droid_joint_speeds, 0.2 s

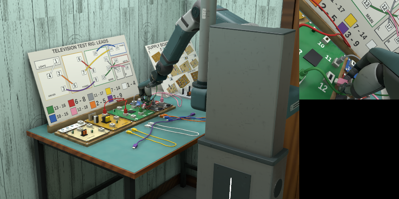R joints -76 63 81 -6 -10, 218 669 54, 12 7 -99, 11 99 8, 2, tips 15 35 125, 15 59 127, 6 45 63. Torso joints 695. Base. Camera -1268 -562 698, 74 60 -31, 63 -78 0

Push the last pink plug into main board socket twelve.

[-0.03, -0.02, 0.04, -0.02, 0.00, 1.00, 0.000, 0.000, 0.000, 0.000, 0.000, 0.000, 0.000, 0.000, 0.000, 0.000, 0.000, 0.000, 0.00]
